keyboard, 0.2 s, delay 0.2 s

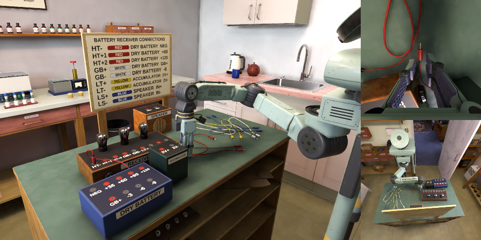R 22 447 846, 0 100 0, 38 0 -92, 22. Base. Camera 482, 0 35 94, 100 -1 0

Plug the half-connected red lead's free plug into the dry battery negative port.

> f5 x4
